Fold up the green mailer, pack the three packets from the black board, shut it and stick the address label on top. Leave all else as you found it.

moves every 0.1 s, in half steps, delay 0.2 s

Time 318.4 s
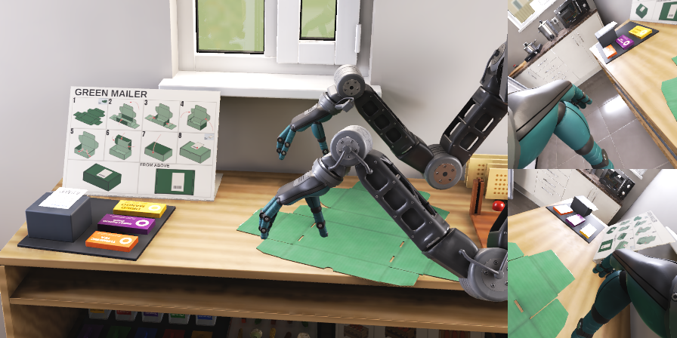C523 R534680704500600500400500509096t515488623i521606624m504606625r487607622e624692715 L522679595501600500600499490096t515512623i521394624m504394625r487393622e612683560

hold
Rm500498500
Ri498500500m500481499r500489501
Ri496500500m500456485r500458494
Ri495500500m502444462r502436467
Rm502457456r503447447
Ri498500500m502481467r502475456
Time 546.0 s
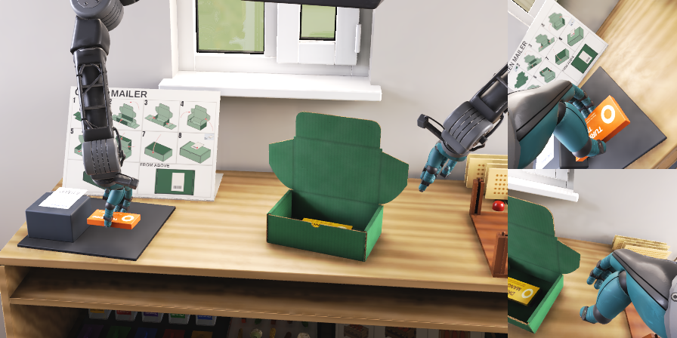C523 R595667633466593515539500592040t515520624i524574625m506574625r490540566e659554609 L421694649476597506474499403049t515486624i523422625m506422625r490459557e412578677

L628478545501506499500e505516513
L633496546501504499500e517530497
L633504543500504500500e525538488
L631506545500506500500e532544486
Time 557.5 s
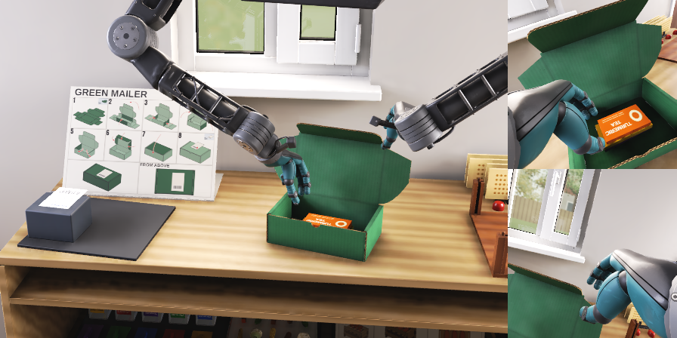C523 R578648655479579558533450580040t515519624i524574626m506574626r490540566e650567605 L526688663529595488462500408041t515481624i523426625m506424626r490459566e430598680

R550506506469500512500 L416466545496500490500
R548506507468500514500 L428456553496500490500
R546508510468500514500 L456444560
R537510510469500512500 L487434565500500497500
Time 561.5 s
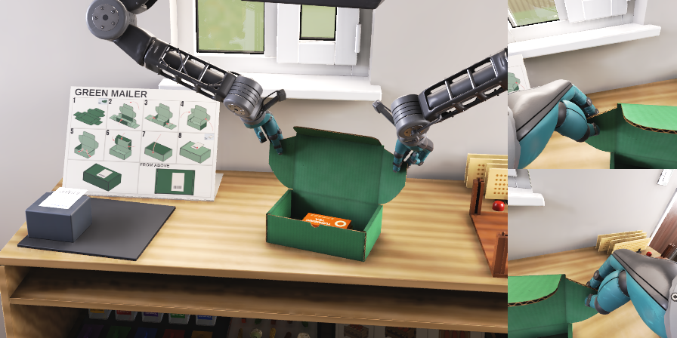C523 R587671665473591532577500564000t514538624i524548625m507550625r490541559e648573607 L517672693541591504510500401000t514459624i525448624m507446626r490459560e419590688

R464496494496532513500r500501498 L520496470489468495500e529518461
R463498498496532513500m498483489 L525496471489470495500t505462478i491516492r500499498
R462498502496532513500t505538479i493478489m498485490r500501499 L529496475487470493500m498519489
R460498504498530514500 L529498478488472492500i491518491m498517490
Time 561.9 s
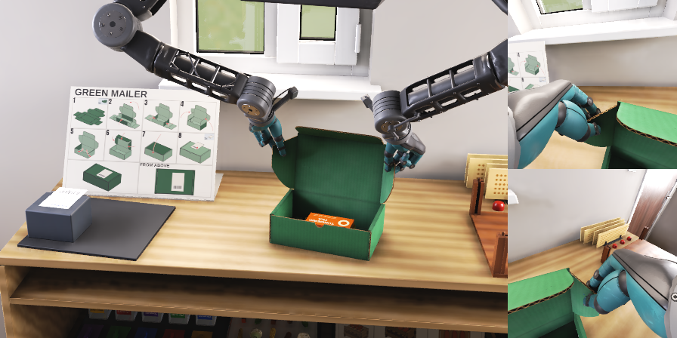C523 R582670662477591535590507542000t517537624i524551626m506547624r490542557e639577602 L518671688542591508534493406000t516459624i528448625m507448625r490458558e424593679

R470498505499518510500 L524498484493484493500
Rt501538479m498486491
Ri492475488 Li494522489m499515491r500499500
hold
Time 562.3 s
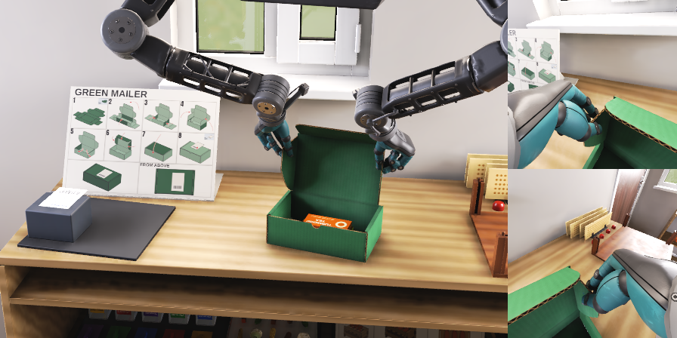C523 R577670662479590538596512524000t519537624i524553626m506547624r490543556e630580598 L521671685542590511550487414000t519459624i524444626m505450624r490458556e429595672

hold
Rt499538479i492477489m498487492
hold
R489500503t499530486i494483492m499490494 L513498495t500470485i496518492m499511494
R486500500t499511496i498494498m500497498 L512498490t500489496i499506498m500504498
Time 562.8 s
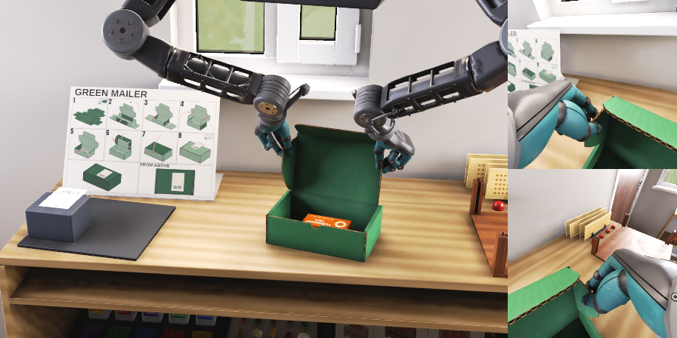C523 R577670662480591537596512524000t519537624i525552626m506547624r490543556e630580598 L521671685541590511550487414000t519459624i524444626m506450624r490457556e430595671

R482498496503494506500t500499500i499501500m500501500 L510498484498506496500t500501500i500499500m500499500
R479496493t499497500i498502500m501504500 L508498480t501504500i501498500m501497500
R483498492t499495500i500503500m501505500 L507498481t499506500i500497499m501495500
R487498490501496501500t496488500i500511498m501516501r500498504 L505498483t497512500i500493498m501487500r500502504
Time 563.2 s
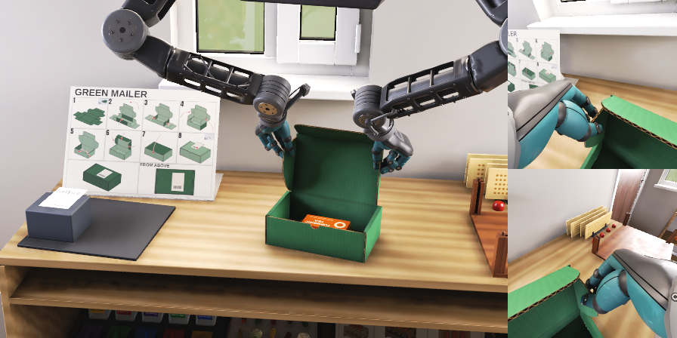C523 R576670661478590538596513525001t521536624i525556627m506548624r490543556e630580598 L521670683542590511549488414001t520460624i524440627m505448625r490457556e430595671

R488498492t496489500i499513498r500499505 L505498486499504499500t496510500m501488501r500501505
R486498498t496496500i498511497m500511501r500499505 L510500487t497506500i499497498m501492501r500501505
R485500505t498502500i497504497r500499506 L514500491r500501505
R485500507500498500500t499504500i498498497m499501500 L517500491t499500500i499503499r500501505
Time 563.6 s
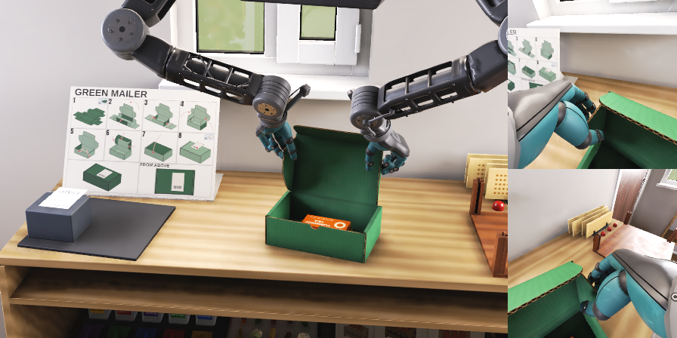C523 R573670659477590538596514526026t517525624i525570626m507562625r490541560e629580597 L522670680543590510548487413023t517471624i524430625m506437625r490458560e430595670

R483500506i499495498r500499504 L515500493i500505499r500501504
Ri499493499 Li500507500
Ri499491500 L506500497i500508500
R499500501i500490500 Li500508500
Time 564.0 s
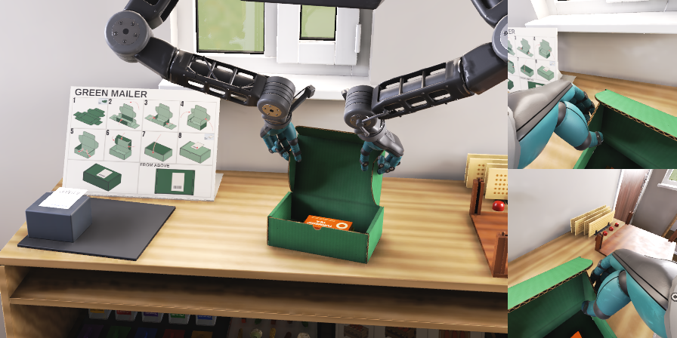C523 R570670660477590538595513527026t516528624i522574624m506565625r490540565e626581597 L524670678543590510548486413025t515471624i523428625m506436625r490459565e432596668

Ri501489500 Li500508499
Ri501490499 Li500508499
Rt500504499i501498500m500499500
Rt500509498m500497499r500500498 Li500508498
